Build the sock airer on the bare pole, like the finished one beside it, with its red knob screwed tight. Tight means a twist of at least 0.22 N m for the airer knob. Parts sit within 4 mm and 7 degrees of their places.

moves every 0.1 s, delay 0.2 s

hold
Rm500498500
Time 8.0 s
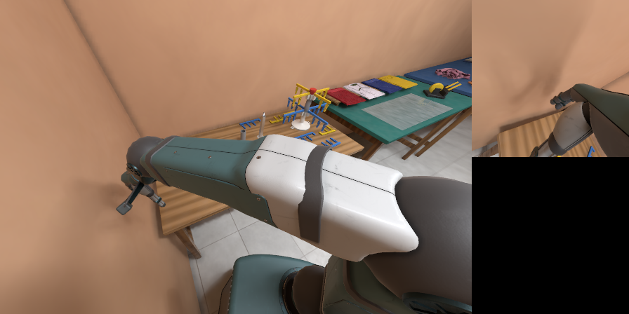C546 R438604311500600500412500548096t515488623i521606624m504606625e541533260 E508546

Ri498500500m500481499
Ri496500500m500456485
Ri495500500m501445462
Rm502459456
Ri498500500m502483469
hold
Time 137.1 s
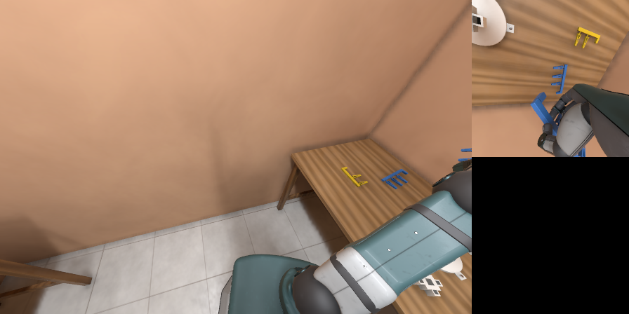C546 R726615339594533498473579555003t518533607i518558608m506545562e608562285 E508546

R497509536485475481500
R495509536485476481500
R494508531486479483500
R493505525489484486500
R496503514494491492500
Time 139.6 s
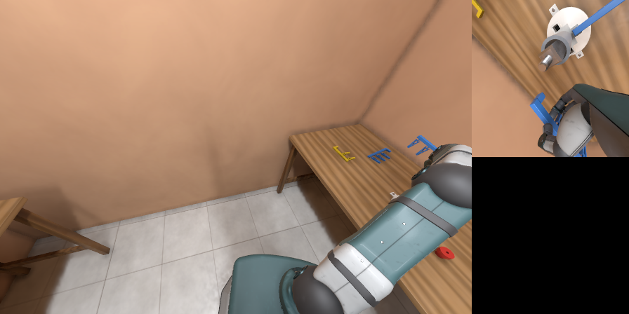C546 R724620365588499548495599511003t518533607i518558608m506545562e607566293 E508546

hold
hold
R490508495 B500500500
R480516490499500501500
R472520486498499502500
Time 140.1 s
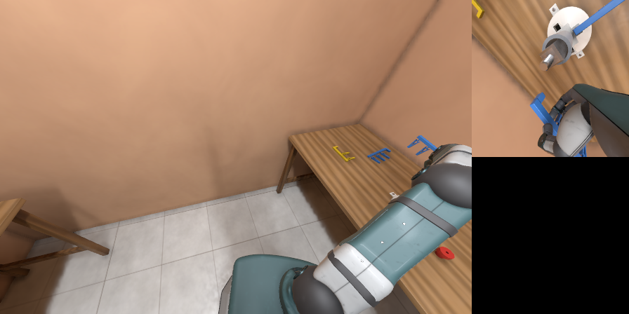C546 R723620364588499548495599511003t518533607i518558608m506545562e607566293 E508546

R470522485
R473522486499500502500t501506497i502492495
R479520489499500502500t501505498
R489517494i501493496
R496515498
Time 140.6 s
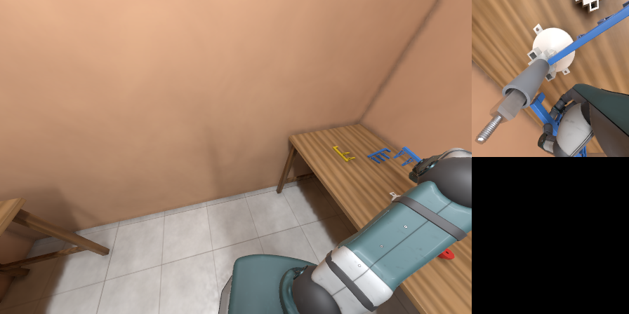C546 R709631357587503548492599509003t518533607i519558608m506545562e601558289 E508546

R500510500
R500503500
hold
hold
R500501497
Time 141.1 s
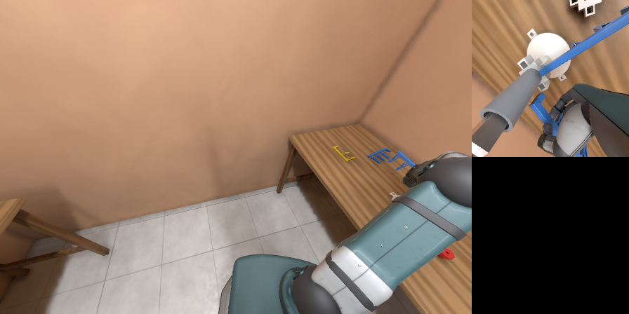C546 R707636356587504549491599509003t518533607i518558608m506545562e601558289 E508546

R499502493
R498503491501501499500
R498503493
R501504497
R502504500
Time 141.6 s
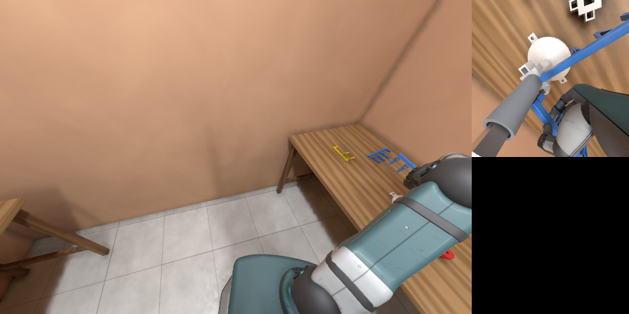C546 R707637353588502548492599509003t518533607i518558608m506545562e601557289 E508546

R502504502
R502503502
R501503502
R501503501500500500500
R500503500
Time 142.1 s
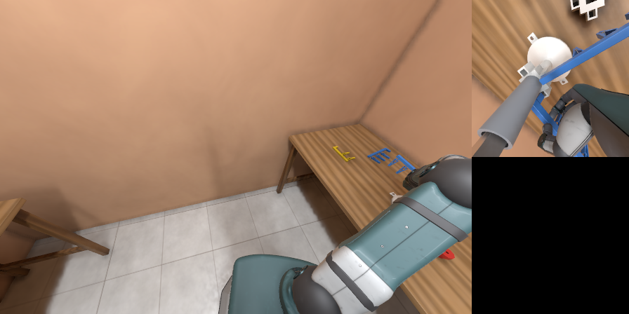C546 R708639353588503547492599509003t518533607i518558608m506545562e602558289 E508546

R500504499
hold
Rt501506497i502492495
Rt501508496i502491494
Rt501509496i502490494
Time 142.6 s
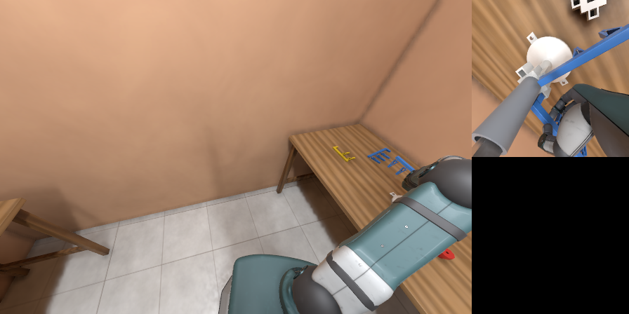C546 R708641353588502547492599509003t517533607i518558608m506545562e602559289 E508546

R499501500t501512494i502488492
R499503502t502513493i503487492
R499505503t502514493i502486491
R499505503
R499502503500499500500t501510495i502490494
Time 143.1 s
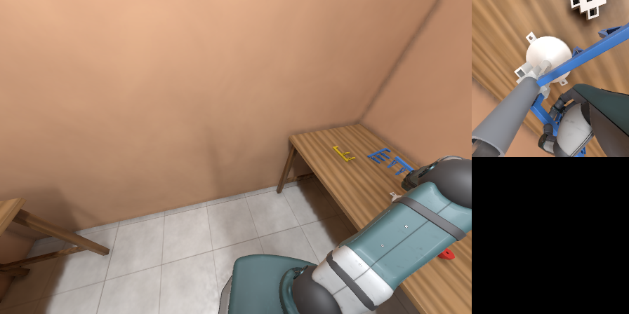C546 R708642354588503547492599509003t517533607i518558608m506545562e603559290 E508546

Rt501506497i501493496
R498500500
R498501499t501507496i501492495
Rt501506497i500493496
R501501499i501493496
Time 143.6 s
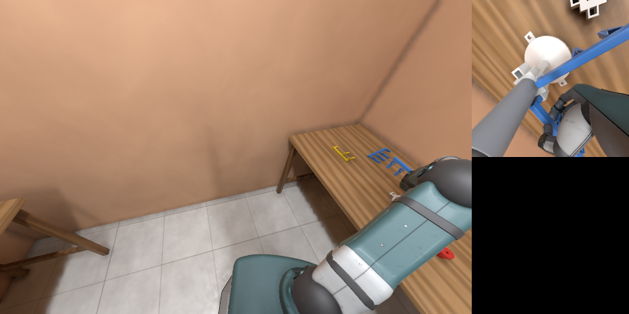C546 R707643354588503548492599509003t517533607i519558608m506545562e603560290 E508546

R502501499500500500500t502507497i502492495
R501501500t501506497i501493496
R500501501i501493496
hold
hold
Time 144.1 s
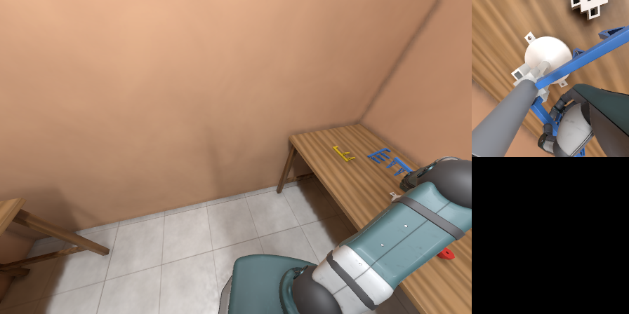C546 R708643354588503548492599509003t517533607i518558608m506545562e603560290 E508546

hold
R499502501
R499504502
R499505502t502506497
R500505502t502508496i502491495
R500505501t502509496i502490494
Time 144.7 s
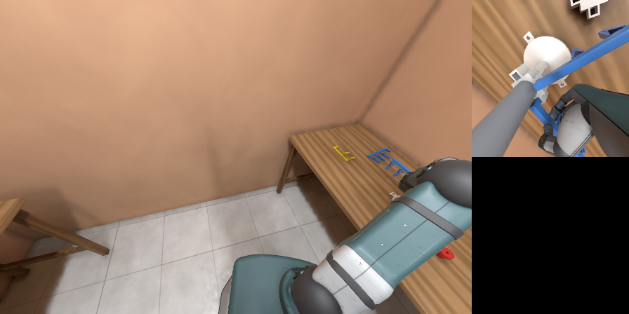C546 R707645354588503548492599509003t517533607i518558608m506545562e603561291 E508546

R500504501t502511495i502489493
Rt502512494i502487492
Rt502514493i503486491
hold
R499500500t501510495i498490493
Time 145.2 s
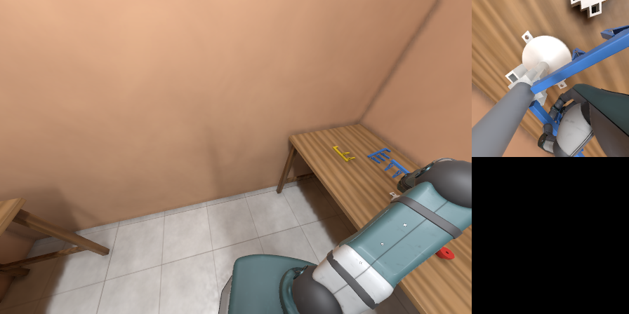C546 R708646355588503548492599509003t518533607i522557608m506545562e604562291 E508546

Rt502507497i500493496
Rt501503498i502496498
Rt500499500i502500500
Rt500497500i502502500
Rt500495500i501504500
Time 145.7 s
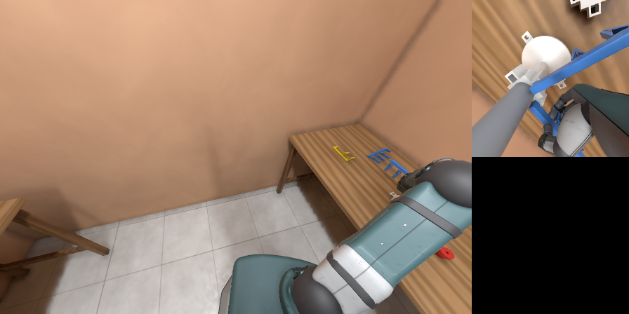C546 R707646355588503548492599509003t517533607i519558608m506545562e604562291 E508546

Rt499492500i499510499m500499504
Rt500496500i498509499m500499506
Ri497505500m500500507
Rm500500506
Rm500500505
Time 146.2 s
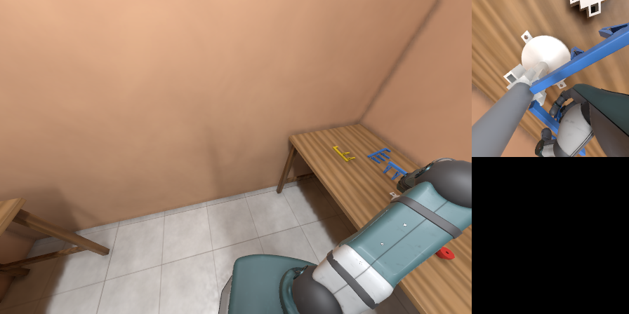C546 R707647355588503548492599509015t517526607i519568607m506544567e604562291 E508546

Rm500500504
hold
hold
R495500497
R487499493
R479497488501501501500
